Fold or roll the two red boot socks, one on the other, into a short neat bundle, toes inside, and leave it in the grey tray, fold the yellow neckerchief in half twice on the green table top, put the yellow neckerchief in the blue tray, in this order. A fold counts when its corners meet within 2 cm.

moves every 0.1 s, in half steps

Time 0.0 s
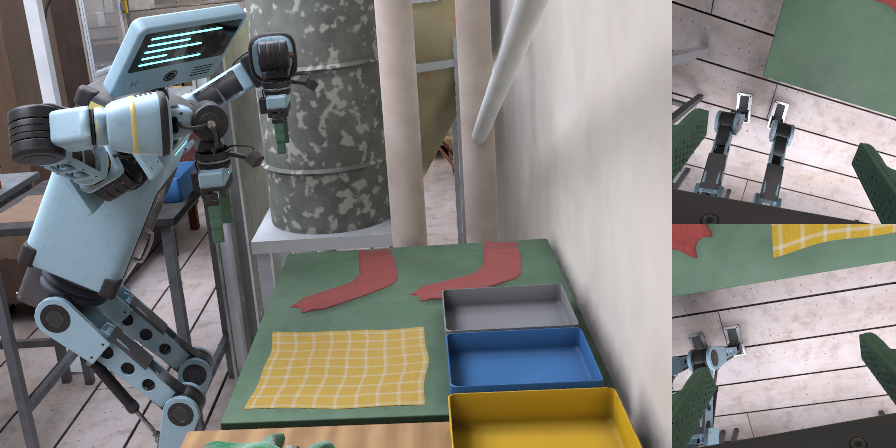C517 R435624647501600500498500400110e359566633 L460608757501600499498499400110e447568832

hold
B500499500
B501497500
B502494501
B503491501
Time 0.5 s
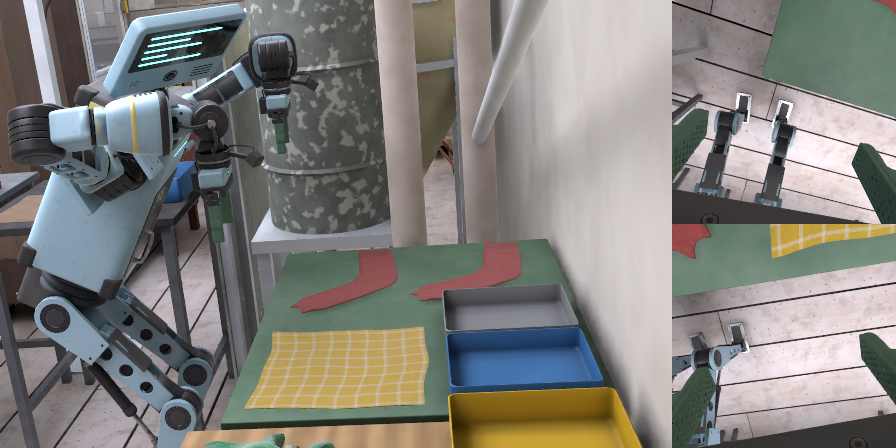C517 R436624646501600500498500400110e360566632 L460608756501600499498499400110e447568830

B504488501
B505485502
B505482502
B506479502
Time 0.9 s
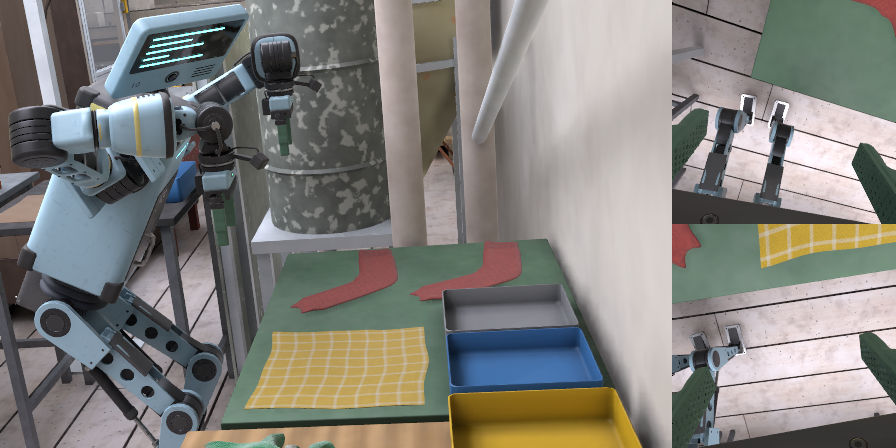C517 R439624640501600500499500400110e362566625 L463608750501600499499499400110e449568824

B507477503
B508475503
B508472503
B509470503
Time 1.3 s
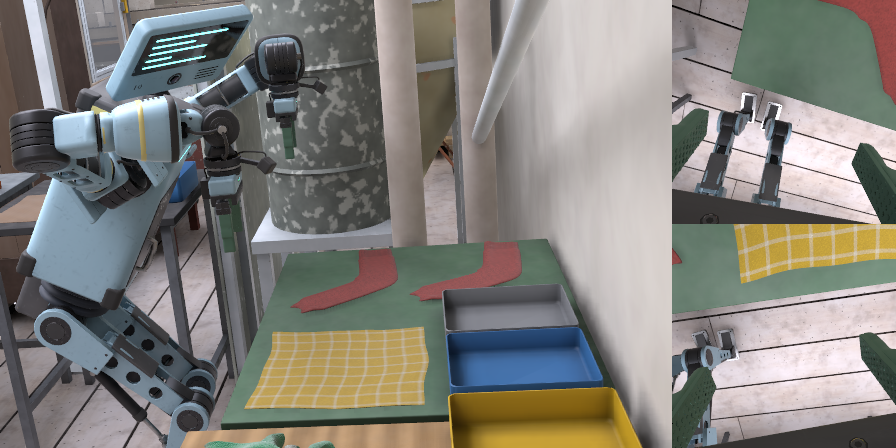C517 R443624629501600500500500400110e367566614 L466608740501600499500499400110e451568814

B510468504
B510467504
B510465504
B511464504
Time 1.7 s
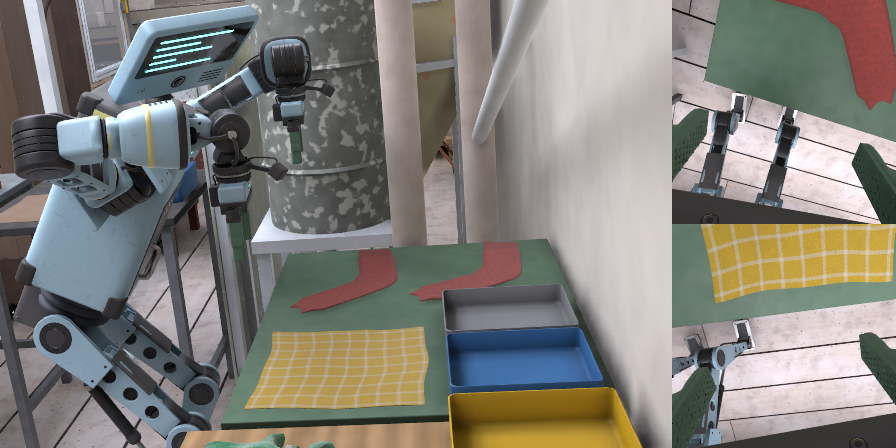C517 R449624615501600500501500400110e373566600 L471608726501600499501499400110e455568801

B511463504
B511463504
B512461504
B512461504
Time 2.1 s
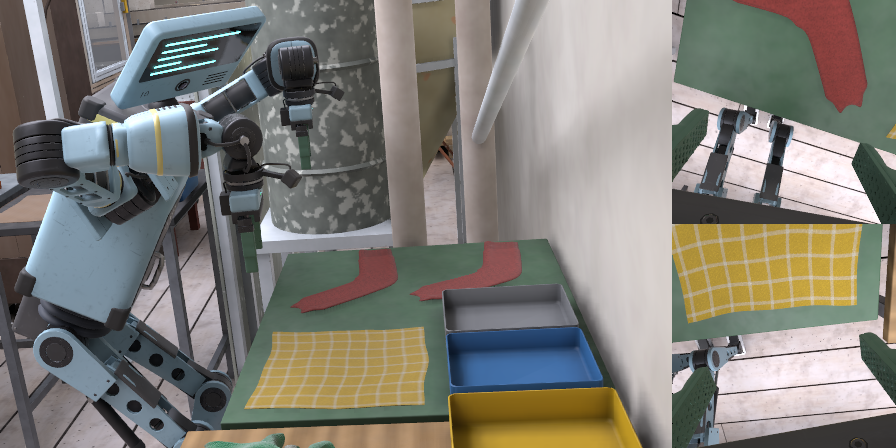C517 R455624600501600500502500400110e380566583 L476608711501600499502499400110e460568785

B512461505
B512461505
B512462504
B511463504
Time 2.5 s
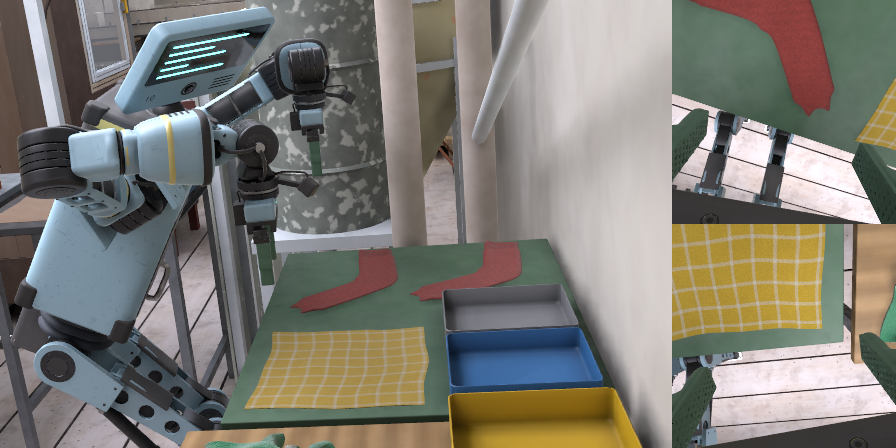C517 R463624584501600500504500400110e388566567 L482608695501600500504499400110e464568769

B511463504
B511464504
B511465504
B510467504
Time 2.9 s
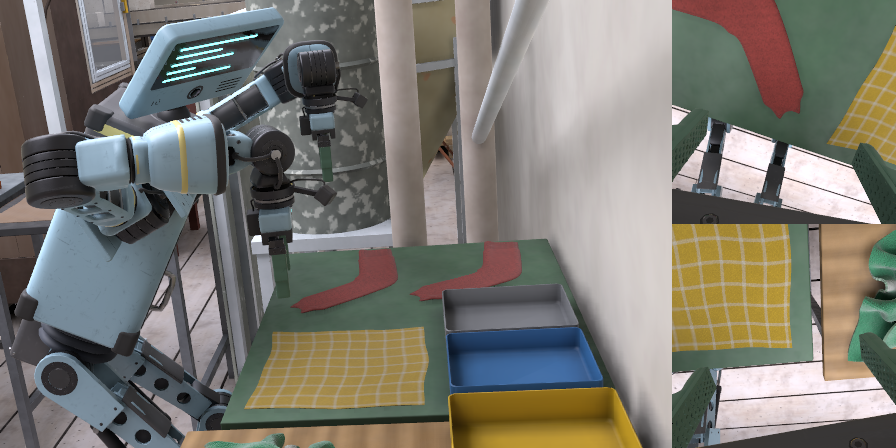C517 R470624569501600500505500400110e395566551 L487608681501600500505499400110e469568755

B509469503
B509471503
B509472503
B508474503
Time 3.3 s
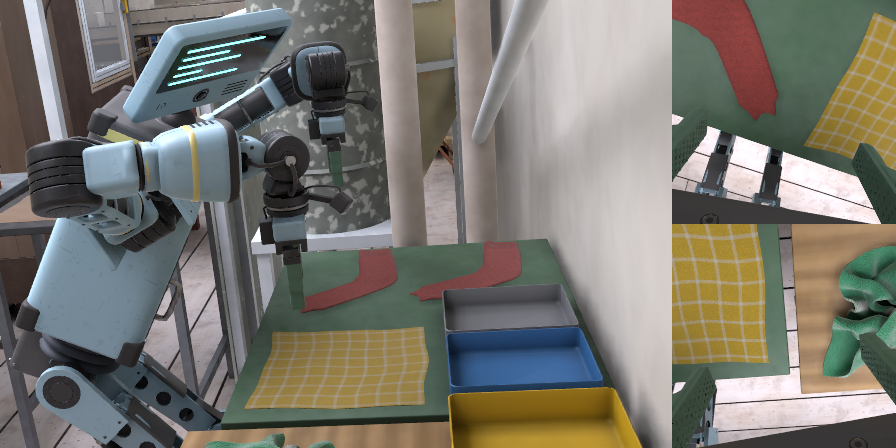C517 R476624557501600500506500400110e401566538 L492608669501600499506499400110e473568743

B507477503
B506480502
B505483502
B504486502
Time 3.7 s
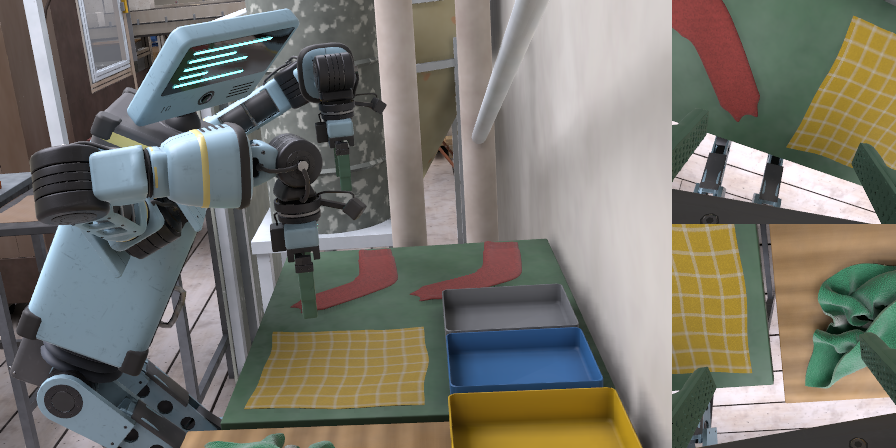C517 R480624549501600500507500400110e405566529 L496608661501600500507500400110e476568734

B503488501
B503491501
B502494501
hold
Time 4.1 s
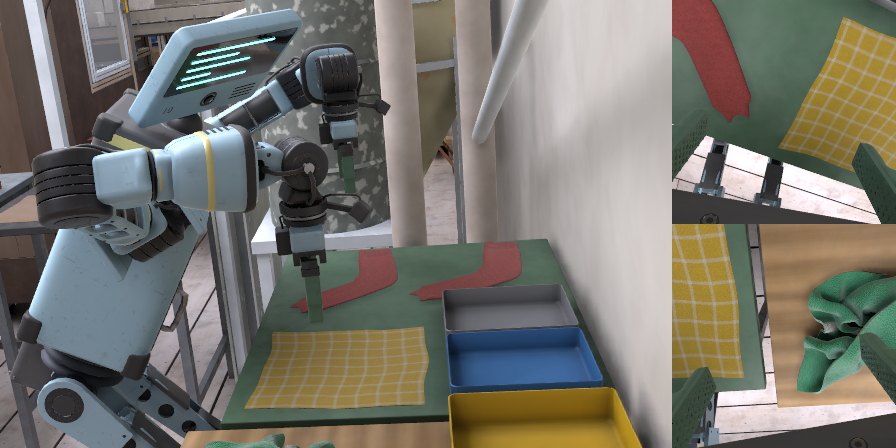C517 R482624545501600500507500400110e407566525 L497608657501600500507500400110e477568731

hold
hold
hold
hold
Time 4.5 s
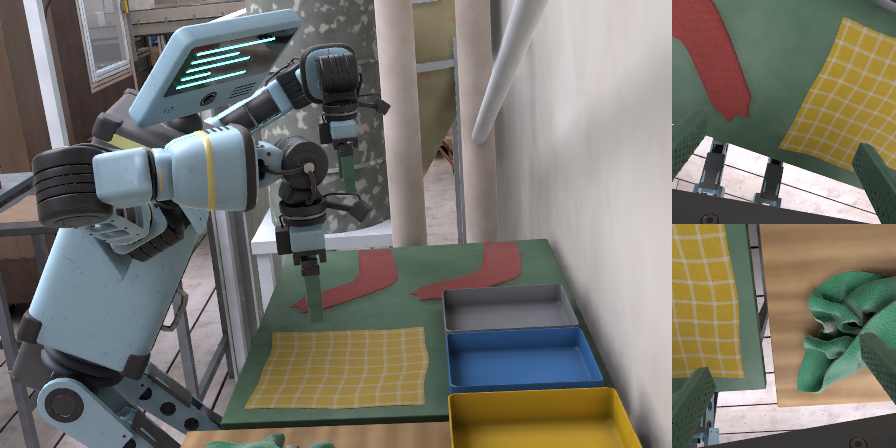C517 R482624545501600500507500400110e407566525 L497608657501600499507499400110e477568731

R514524512504490488496 L519512517501496496496
R530548527508480475489 L539524537503494492491
R540566537510474465500 L552534551504492488500
R546574542511470459493 L560536556504490487495
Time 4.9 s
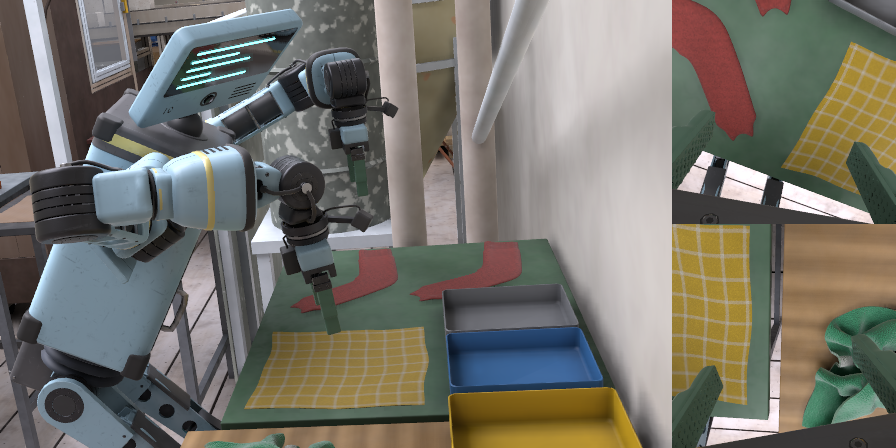C517 R486631549513599504517502401099e406573522 L503612662505600501510501401101e478570736

R550578555511464455500 L561538559504488487500
R554578568511460457494 L563540559504488487494e498512536
R553572586508456465500 L565540561504490487500
R549560597502456474496 L565538563506490487496
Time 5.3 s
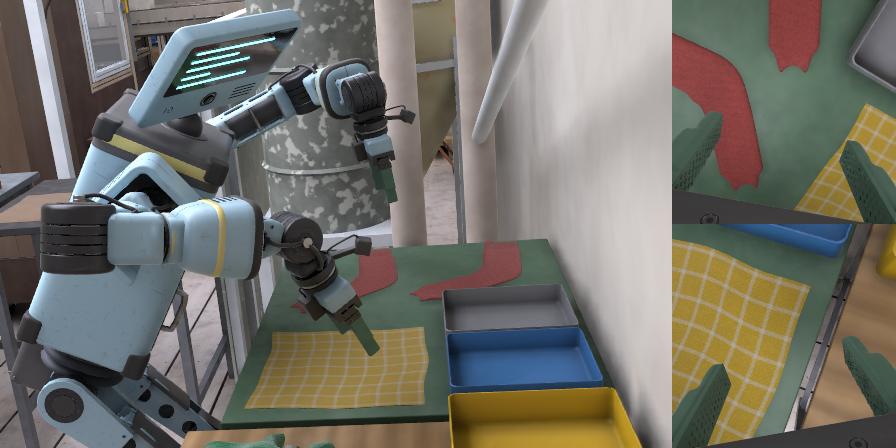C517 R499650565541589522548499413086e410584519 L518621677516599505520502402090e478574744

R542546604496456485500 L561540561506490487500
R537534607493458493497 L557540558504490487495
R533524605488462498500e605644517 L555538558504490487500
R529518604486462502497e617628542 L553538557504490487496
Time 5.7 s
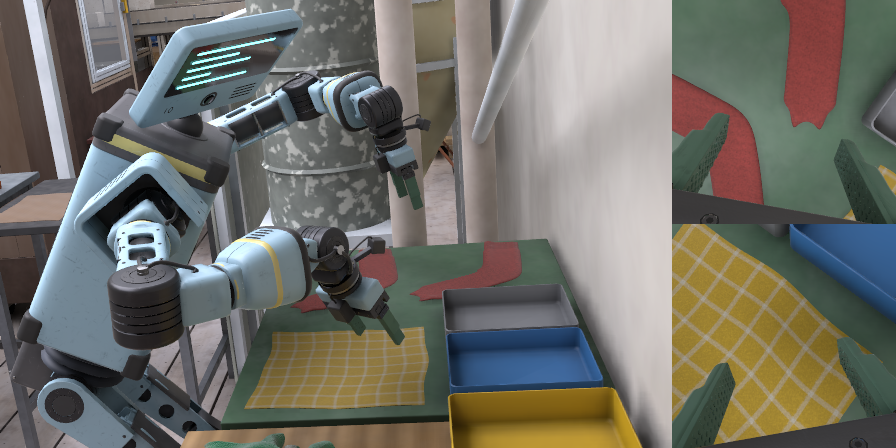C517 R507658588538587530573491432079e430611519 L531630690524596511528503404081e478579750

R530512610483460505500e629606564 L555540560504490488500
R530514612481460507497e632584583 L556542564504490488497
R531512617481458507500 L556544564504490487500
R529512616481456507500 L556544564504490487497
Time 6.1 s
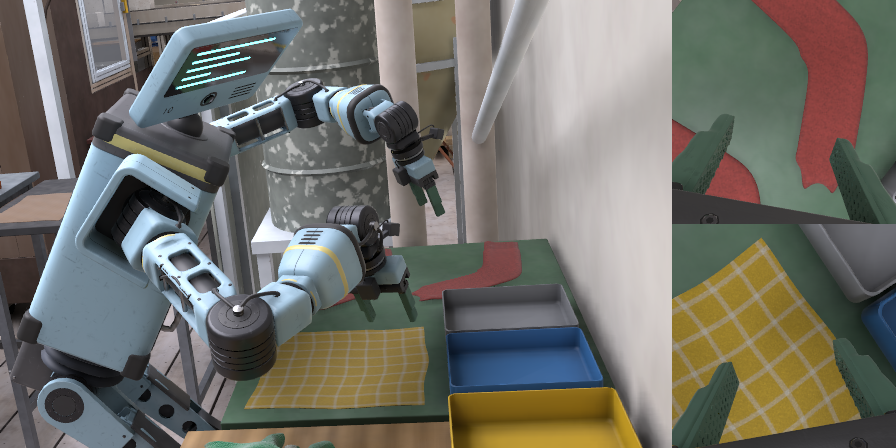C517 R514661613525593527591487460073e458630536 L544639704532593516536504407074e478584755

R529512616481456507500 L554542564504490488500e500520512
R529512616481458507495 L554544564504490488497
R530512614481458507500 L554544564504492487500
R530510614483458507497 L552546565504492487497
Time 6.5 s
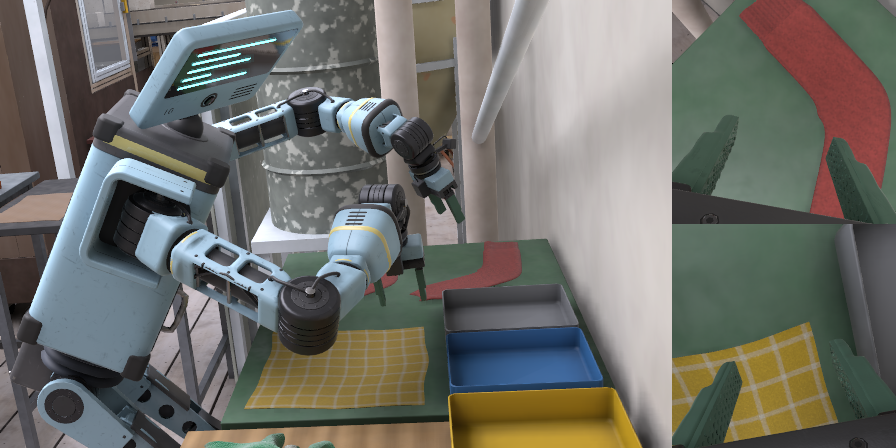C517 R521663638512598518599489493068e480634563 L556649718539590521543503410068e478590758

R530512612483460507500 L552544565504492488500
R530512610483462505500 L552544563504490488497
R528510600485466504500 L551544561504490488500
R524508587487470504497 L547542558504492488500e505530493
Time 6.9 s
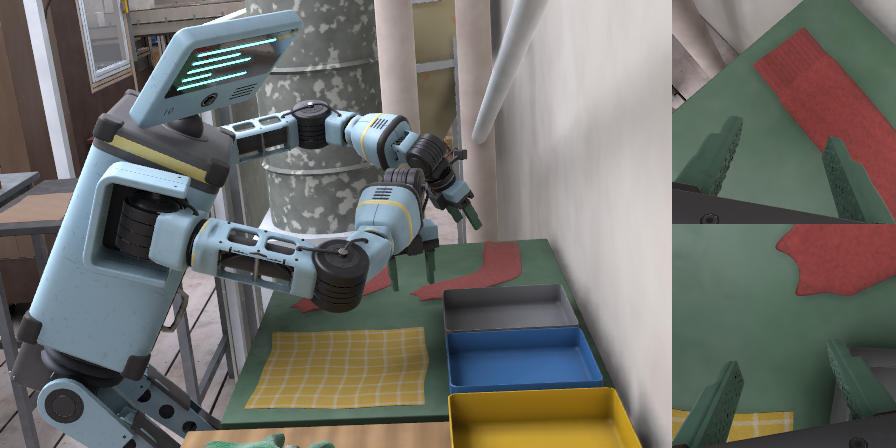C517 R527665662503600507597496523065e491629591 L567659732544585527549502413062e479598758

R522506575489474504500 L542534552504494490500e506526489
R518506562491480503500 L536528542504494490500e506522487
R512506538496488501500 L522520526
L509508508500498498497
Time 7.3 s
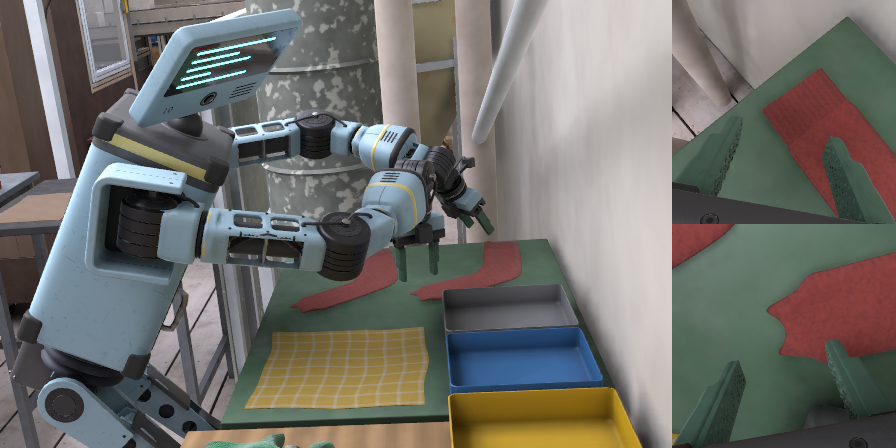C517 R531667675499600499592501538062e492624609 L575665742548582531553501415062e480603755

L502498498500500498497
hold
hold
hold
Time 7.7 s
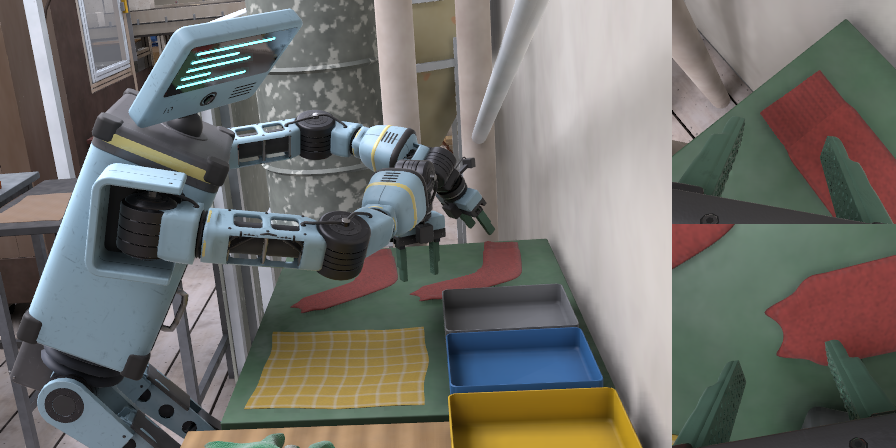C517 R531667675500600500592500538062e492624609 L575665742549582531553500415059e480603755

R500500500
hold
hold
R501520504 L513522510
R505542509 L523542520500500498500
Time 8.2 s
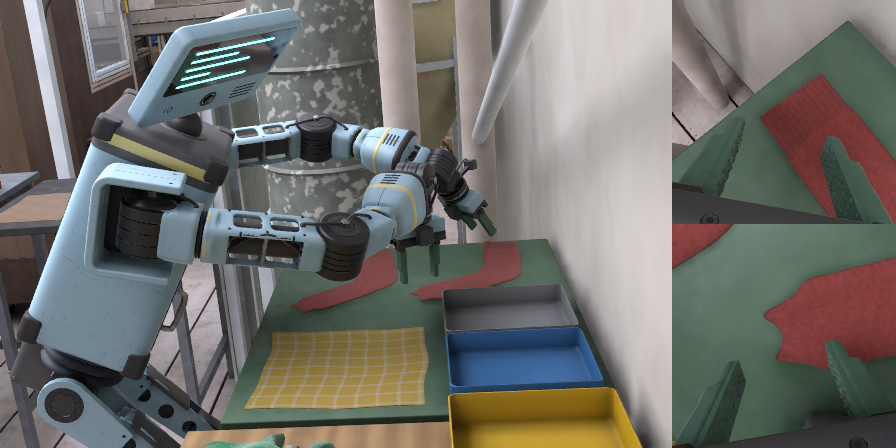C517 R531670675500600500592500538062e492624610 L577668743549582531553500415059e480604754

R505550509 L521550518
R501544504 L514542512
R500534500500500498500 L507534507
R500526500 L503526505
